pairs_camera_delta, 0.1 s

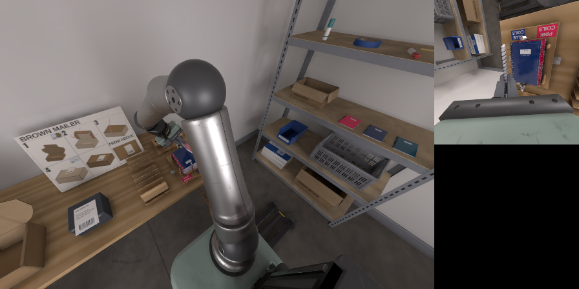R -172 -10 717, 40 37 84, -69 73 0, 4. Base. Camera 1491, 0 -69 -72

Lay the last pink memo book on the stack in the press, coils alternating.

position x=+0 y=+4 z=+4 rotation rx=+0.0 ry=+0.0 rz=+0.1 grip=-4 | base forward=+0 left=+0 turn_left=+0.0
